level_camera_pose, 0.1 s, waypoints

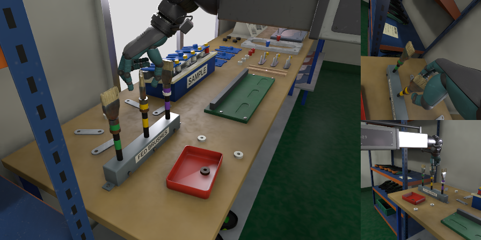R -97 265 597, 0 100 -1, -98 0 -21, 43, tips 15 19 122, 23 77 123, 6 77 123, -9 30 75, -17 31 67. Camera 480, 0 53 85, 100 0 0
R476566399500600499402500479043t500500500i500500500m500500500r500500500l500500500

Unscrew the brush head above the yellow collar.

R476566399500600499402500478052t500495500i500504500m499503500l500500501
